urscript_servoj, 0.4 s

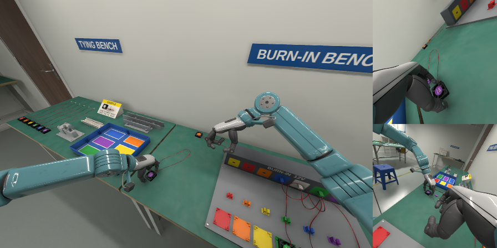R joints 67 34 -42 89 99 -89 -14, 480 -117 165, -40 18 -90, 36 93 3, 14, tips 17 26 106, 17 67 108, 6 44 74. L joints 73 54 -87 116 44 -47 39, 486 161 8, 2 -2 -100, -81 58 -3, 35, tips 15 -12 125, 15 -80 125, 6 -44 74. Torso joints 258. Base. Head 0 37. Camera 175 0 519, 80 0 -60, 0 -100 0
servoj([1.1761, 0.5879, -0.7363, 1.5567, 1.7234, -1.5485, -0.2493]) # right
rq_move(217) # right
set_thumb([0.017, 0.026, 0.106]) # right
set_index([0.017, 0.067, 0.108]) # right
set_middle([0.006, 0.044, 0.074]) # right
servoj([1.2740, 0.9470, -1.5256, 2.0237, 0.7657, -0.8209, 0.6798]) # left
rq_move(163) # left
set_thumb([0.015, -0.012, 0.125]) # left
set_index([0.015, -0.080, 0.125]) # left
set_middle([0.006, -0.044, 0.074]) # left
set_torso([0.258])
set_base([0.000, 0.000, 0.0000])
set_head([0.0019, 0.6427])

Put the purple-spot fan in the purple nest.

servoj([1.1776, 0.5873, -0.7368, 1.5546, 1.7229, -1.5488, -0.2513]) # right
rq_move(218) # right
set_thumb([0.017, 0.026, 0.107]) # right
servoj([1.2665, 0.9474, -1.5270, 2.0204, 0.7548, -0.8119, 0.6830]) # left
rq_move(212) # left
set_thumb([0.015, -0.018, 0.124]) # left
set_index([0.015, -0.073, 0.125]) # left
set_middle([0.006, -0.043, 0.074]) # left
set_base([0.000, 0.000, -0.0001])
